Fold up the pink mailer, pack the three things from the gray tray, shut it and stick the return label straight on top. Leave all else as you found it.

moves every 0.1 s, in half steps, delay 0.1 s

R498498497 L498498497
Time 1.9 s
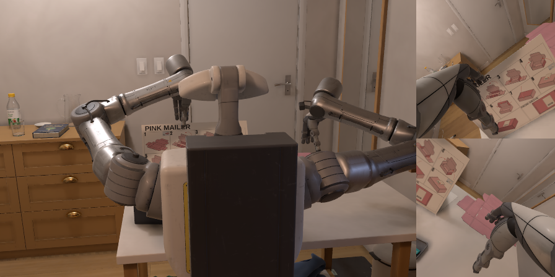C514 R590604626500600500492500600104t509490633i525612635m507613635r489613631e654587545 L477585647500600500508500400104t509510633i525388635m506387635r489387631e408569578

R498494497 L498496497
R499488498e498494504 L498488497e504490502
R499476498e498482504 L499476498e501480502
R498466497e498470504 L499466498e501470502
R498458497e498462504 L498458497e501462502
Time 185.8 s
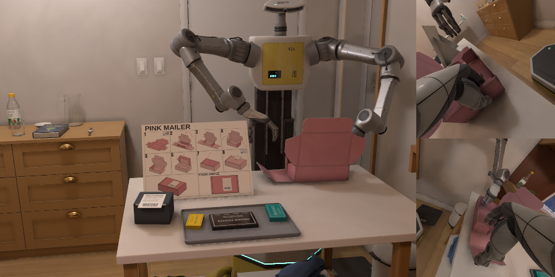C514 R557620712511599498598489482084t510501634i525601635m506601636r489602631e473516752 L641649703501600498600499495005t518455634i525433634m507436634r489453558e705540748

Lt501485494
R503500501 Lt501485494
Lt501485494
Lt501485494
R506500501 Lt501485494
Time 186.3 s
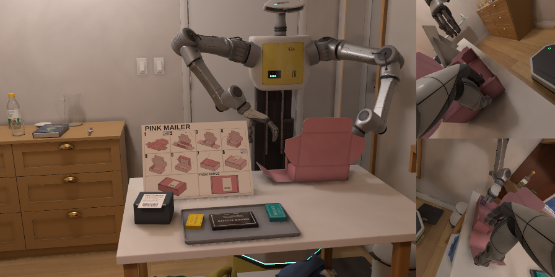C514 R557620712510599499598490483084t510501634i525601635m506601636r489602631e474516752 L641649703501600498600499495005t518455634i525433634m507436634r489453558e705540748

Lt501485494
Lt501485494
Lt501485494
Lt501485494
L505512507506500501500t502480491i499505498m499507497
L507508510506506501500t503475489i499507498m499509496
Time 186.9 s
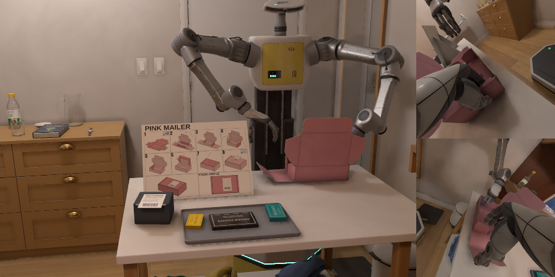C514 R558620712510599499598490483084t510501634i525601635m506601636r489602631e474516752 L641649703501600498600499495005t518455634i525433634m507436634r489453558e705540748

R501498502 L510504515504512499500t503474489i499508498m499510496
L511504519504514499500t503475489
L512506521504514499500t502476489i499510497m500511495
L509510520504514499500t502476489
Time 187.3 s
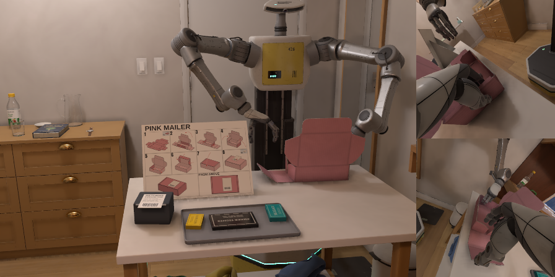C514 R558620712510599499598490483084t510501634i525601635m506601636r489602631e474516752 L642649705501600499599499488004t518454634i525432634m506435634r489453559e705539748

L509514516503512501500t502476489
L505514511t502476488
Lt502476489
Lt502476489m499510496
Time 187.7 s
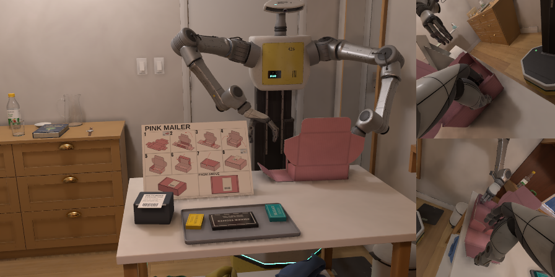C514 R558620712510599499598490483084t510501634i525601635m506601636r489602631e474516752 L643649707500600499598500481004t518454633i525432634m507436634r489453559e705539748

Lt502476489
L506510508t502476489
L504504509504502499500t502476489
L505498511504506499500t502476489
L505498511502508499500t502476488
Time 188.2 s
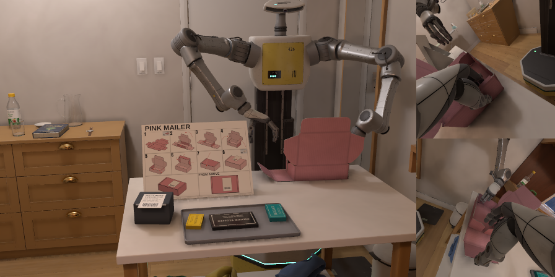C514 R558620712510599499598490483084t510501634i525601635m506601636r489602631e474516752 L643649708501600500598500479004t518454634i525432634m506436634r489453559e704539748

L505498511500508500500t502476488
L505498511500508500500t502476488
L504498509502508499500t501476489m500510495
Lt501477489
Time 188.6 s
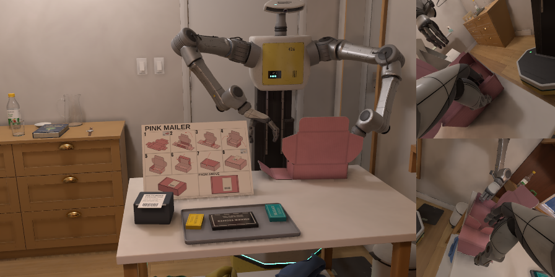C514 R558620712510600499598490483084t510501634i525601635m506601636r489602631e474515752 L644649709501600500597499474004t518454633i525432634m506436634r489453559e704538748

Lt501477489
Lt501477489
Lt501477489
Lt501477489
Lt501477489
L501502502t501477489
Lt501477489
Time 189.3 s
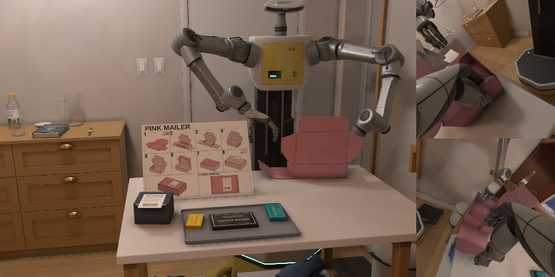C514 R558620712510600499598490483084t510501634i525601635m506601636r489602631e474516752 L644649709501600500596499473004t518454633i525432634m507436634r489453559e704538748

Lt501477489
Lt501476489
Lt501477489
L501500502501500502500t501480491i499509497m499508496
L501506502t500491497i500504499m500504499
L499514503t500501500i500499500m501500500
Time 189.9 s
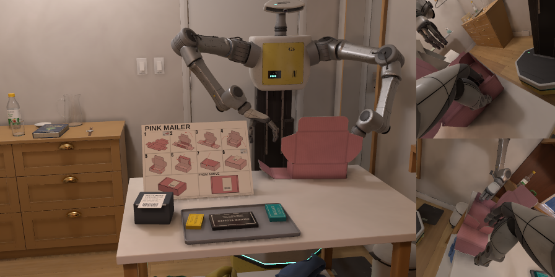C514 R558620712510600499598490483084t510501634i525601635m506601636r489602631e474516752 L644649709500600500596500473004t518454634i525432634m506436634r489453559e704538748

Lm500499500
L502514503i500499500r500500501
Lt500499499i500499500m500498500
Lt500500499i500497500m500497500
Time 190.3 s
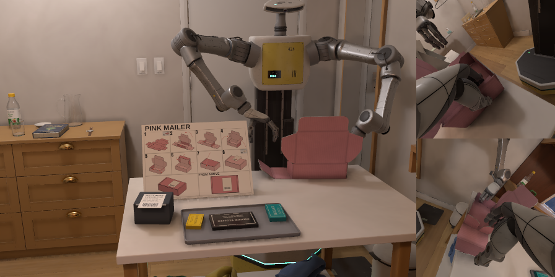C514 R558620712510599499598490483084t510501634i525601635m506601636r489602631e474516752 L644650709500600499596500473008t517457634i525430635m507435634r489453558e704539748

Lt499506499i500493500m500494500r500500504
Lt498514500i500492501m500493501r500503506
Lt498515500i500495501m500495501r500503510
Lt499508501m500499501r500502511
